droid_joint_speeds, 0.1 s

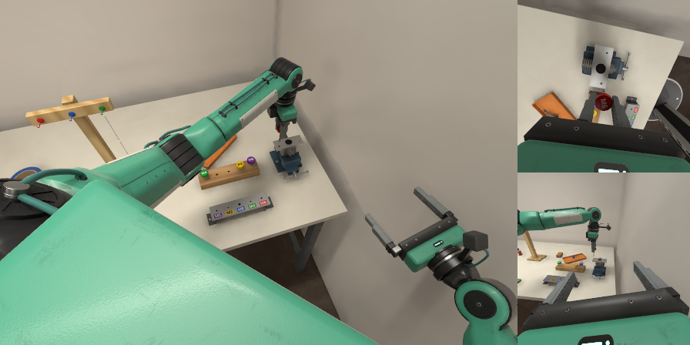R joints -4 21 -17 124 61 -39 128, 505 -70 340, 60 78 -16, 79 -57 23, 110. L joints 45 21 -30 64 36 -98 153, 710 297 200, -1 -1 -100, -67 -74 1, 29. Torso joints 872. Camera 119 37 853, 50 29 -81, 50 -86 0

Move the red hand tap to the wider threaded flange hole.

[0.00, 0.00, 0.00, 0.00, 0.00, 0.00, 0.00, 0.00, 0.03, -0.04, -0.01, -0.10, -0.02, 0.05, -0.02, 1.00, 0.000]
